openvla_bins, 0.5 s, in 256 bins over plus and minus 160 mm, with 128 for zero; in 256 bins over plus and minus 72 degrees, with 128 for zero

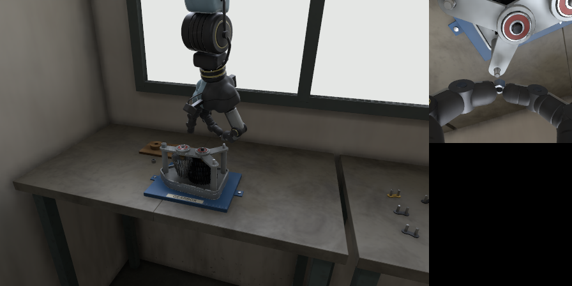R 23 -20 780, 14 76 63, -70 -38 61, 6, tips 0 -16 158, 30 102 173, 0 12 160, -30 102 173. Camera 463, 1 -90 -43

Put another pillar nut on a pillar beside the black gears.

130 137 131 128 129 128 0 128 128 128 128 131 127 128 128 128 128 131 126
